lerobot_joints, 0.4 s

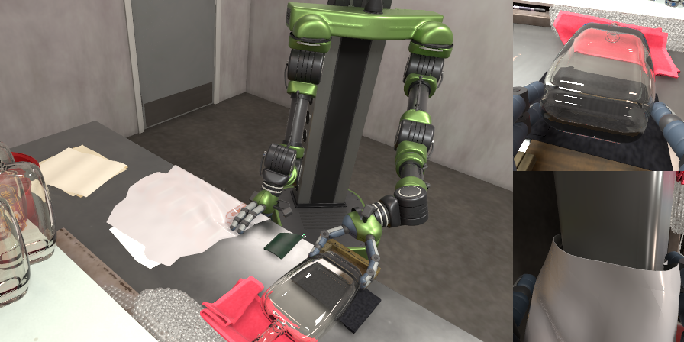R joints 20 20 113 -7 -113 15, 623 -470 709, 68 -55 -48, 37 -30 88, 124, tips 0 -71 146, 12 70 146, -12 71 146. L joints -26 67 27 70 -61 28, 819 -286 806, 69 -63 -35, -67 -74 0, 103, tips 0 60 146, 12 -59 147, -12 -60 147. Torso joints 268. Camera 1350 -570 1403, -83 13 -55, 11 99 7
{"right_j1.pos": 19.6, "right_j2.pos": 20.4, "right_j3.pos": 113.2, "right_j4.pos": -7.3, "right_j5.pos": -113.0, "right_j6.pos": 15.2, "right_grip.pos": 99, "right_thumb_x.pos": 0.0, "right_thumb_y.pos": -70.9, "right_thumb_z.pos": 145.6, "right_index_x.pos": 11.5, "right_index_y.pos": 70.4, "right_index_z.pos": 145.9, "right_middle_x.pos": -11.5, "right_middle_y.pos": 70.6, "right_middle_z.pos": 146.3, "left_j1.pos": -26.4, "left_j2.pos": 67.1, "left_j3.pos": 27.0, "left_j4.pos": 69.6, "left_j5.pos": -60.6, "left_j6.pos": 27.7, "left_grip.pos": 82, "left_thumb_x.pos": 0.0, "left_thumb_y.pos": 60.5, "left_thumb_z.pos": 145.9, "left_index_x.pos": 11.5, "left_index_y.pos": -58.9, "left_index_z.pos": 146.9, "left_middle_x.pos": -11.5, "left_middle_y.pos": -60.0, "left_middle_z.pos": 146.8, "t1.pos": 267.9}

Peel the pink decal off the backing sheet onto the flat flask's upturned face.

{"right_j1.pos": 19.8, "right_j2.pos": 20.8, "right_j3.pos": 112.5, "right_j4.pos": -7.0, "right_j5.pos": -113.5, "right_j6.pos": 15.1, "right_grip.pos": 87, "right_thumb_x.pos": 0.0, "right_thumb_y.pos": -71.1, "right_thumb_z.pos": 145.5, "right_index_x.pos": 11.5, "right_index_y.pos": 64.5, "right_index_z.pos": 147.5, "right_middle_x.pos": -11.5, "right_middle_y.pos": 63.6, "right_middle_z.pos": 148.3, "left_j1.pos": -26.5, "left_j2.pos": 67.4, "left_j3.pos": 26.3, "left_j4.pos": 69.7, "left_j5.pos": -60.3, "left_j6.pos": 27.5, "left_grip.pos": 70, "left_thumb_x.pos": 0.0, "left_thumb_y.pos": 51.0, "left_thumb_z.pos": 146.8, "left_index_x.pos": 11.5, "left_index_y.pos": -53.0, "left_index_z.pos": 148.5, "left_middle_x.pos": -11.5, "left_middle_y.pos": -50.1, "left_middle_z.pos": 148.3, "t1.pos": 267.7}
